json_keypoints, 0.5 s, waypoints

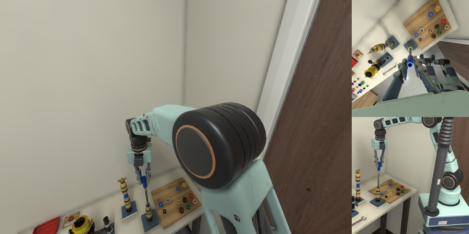R 368 391 321, 0 0 -100, 32 -95 0, 20. Base. Camera 10 156 799, 90 21 -38, 22 -97 0
{"arm": {"points": [367.6, 390.9, 440.6, 361.6, 410.2, 320.7, 374.4, 372.4, 320.6]}, "base": [0.0, 0.0, 0.000]}

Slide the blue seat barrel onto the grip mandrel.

{"arm": {"points": [367.4, 390.8, 432.6, 362.3, 408.0, 312.7, 373.6, 374.6, 312.6]}, "base": [-0.3, -0.3, 0.000]}
